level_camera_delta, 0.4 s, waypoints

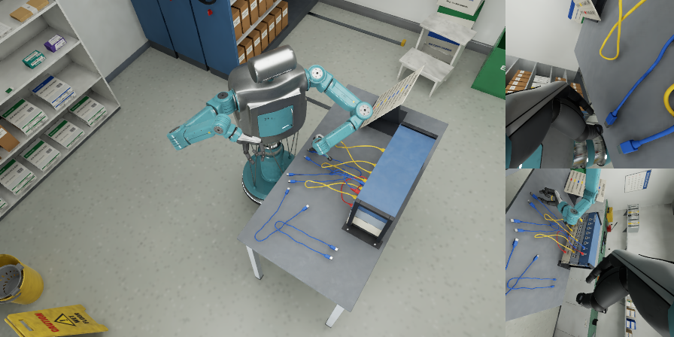R -90 1284 826, 20 76 -62, 95 0 30, 14, tips 16 26 124, 15 68 125, 6 43 74. L 193 1669 1148, -41 89 19, -42 0 -91, 14, tips 15 -26 124, 15 -67 126, 7 -44 74. Base. Camera 2526, -7 85 52, 100 9 0

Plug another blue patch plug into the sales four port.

R500500500500500500499t500500500i500500500m500500500 L502542501501499505499t500500500i501499500m500500500 B500500500
